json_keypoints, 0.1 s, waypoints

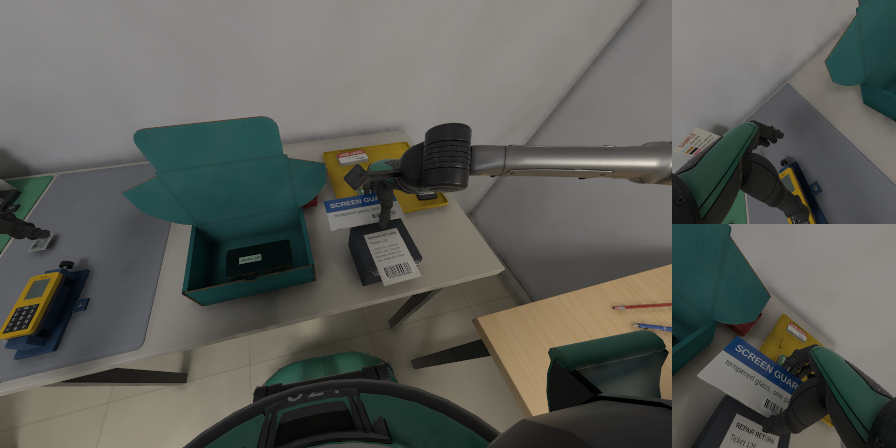R 429 -153 113, 0 0 -100, 100 7 0, 71, tips 15 1 125, 21 87 126, 4 87 125, -13 87 121, -28 90 109. L 357 441 151, 0 0 -100, -100 0 0, 96, tips 15 12 123, 21 -106 124, 4 -106 125, -13 -107 122, -28 -104 102. Base. Head -9 47. Camera 136 -13 474, 57 -11 -81, -16 -99 2
{"right": {"points": [428.8, -153.5, 232.6, 383.4, -156.5, 112.6, 474.5, -149.7, 112.7], "thumb": [15.5, 0.5, 125.0], "index": [21.2, 86.8, 125.6], "middle": [3.6, 87.0, 125.3], "ring": [-12.6, 87.1, 121.5], "little": [-28.0, 90.4, 108.9]}, "left": {"points": [357.2, 441.5, 270.9, 299.2, 441.5, 150.9, 415.2, 441.4, 150.8], "thumb": [15.0, 12.0, 123.1], "index": [21.1, -105.6, 124.2], "middle": [4.0, -106.2, 125.3], "ring": [-12.6, -106.9, 121.5], "little": [-28.2, -104.4, 102.2]}, "base": [0.0, 0.0, 0.000], "head": [-0.159, 0.814]}

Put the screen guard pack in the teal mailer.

{"right": {"points": [402.4, -133.5, 237.9, 364.4, -135.6, 117.8, 441.1, -130.6, 118.0], "thumb": [15.4, 10.8, 125.9], "index": [21.1, 80.7, 125.6], "middle": [3.7, 84.3, 124.6], "ring": [-12.6, 86.3, 121.5], "little": [-28.0, 90.5, 109.0]}, "left": {"points": [357.4, 441.8, 270.5, 299.3, 441.8, 150.5, 415.3, 441.7, 150.4]}, "base": [0.1, 0.0, 0.000]}
